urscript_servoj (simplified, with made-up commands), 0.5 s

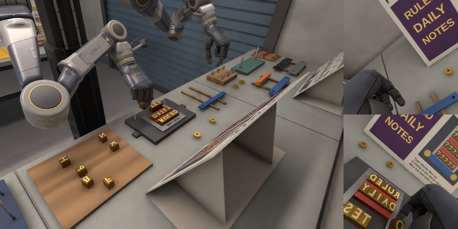R joints 6 52 -92 118 17 -114 95, 324 28 927, 0 0 -100, 100 0 0, 8, tips 15 31 124, 16 62 125, 7 45 63, -10 43 56, -22 42 50. L joints 86 58 -69 123 56 -89 21, 410 326 1023, 0 0 -100, -100 1 0, 10, tips 15 -29 124, 15 -64 125, 6 -43 74, -10 -40 66, -21 -39 60. Torso joints 605. Base. Camera 771 -351 1305, -51 62 -59, 75 66 5
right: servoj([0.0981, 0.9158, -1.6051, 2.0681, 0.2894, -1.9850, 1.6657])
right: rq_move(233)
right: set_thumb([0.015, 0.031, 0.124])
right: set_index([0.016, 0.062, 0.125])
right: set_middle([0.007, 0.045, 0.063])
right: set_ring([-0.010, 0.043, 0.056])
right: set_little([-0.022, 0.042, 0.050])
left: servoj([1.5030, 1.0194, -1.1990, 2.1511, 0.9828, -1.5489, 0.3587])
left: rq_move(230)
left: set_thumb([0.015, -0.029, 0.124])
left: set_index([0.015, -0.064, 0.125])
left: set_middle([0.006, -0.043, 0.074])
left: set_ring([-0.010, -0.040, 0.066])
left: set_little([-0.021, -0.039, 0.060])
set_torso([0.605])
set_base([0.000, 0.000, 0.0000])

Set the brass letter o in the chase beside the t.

right: servoj([-0.0140, 0.9030, -1.5786, 1.9796, 0.2723, -1.9686, 1.6997])
right: rq_move(255)
right: set_thumb([0.016, 0.043, 0.121])
right: set_index([0.017, 0.051, 0.121])
right: set_little([-0.021, 0.041, 0.051])
left: servoj([1.5039, 1.0173, -1.2009, 2.1507, 0.9813, -1.5474, 0.3578])
left: set_thumb([0.015, -0.028, 0.124])
left: set_middle([0.006, -0.043, 0.075])
left: set_ring([-0.010, -0.041, 0.065])
set_base([0.000, 0.000, -0.0002])
